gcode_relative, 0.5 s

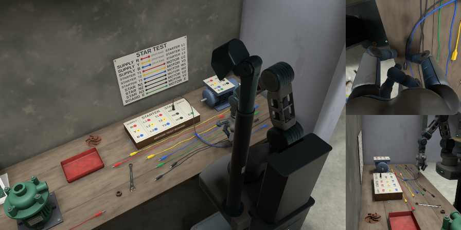R 294 -129 838, 0 0 -100, 56 -83 0, 0, tips 0 -35 157, 20 0 158, 0 -23 99, -20 0 157. Base. Camera -532 624 2006, 67 -32 -67, -49 -87 -7

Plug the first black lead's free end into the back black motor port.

G91 G1 X5.0 Y-8.1 Z1.7 A0.1 B0.0 C20.3 S0.0
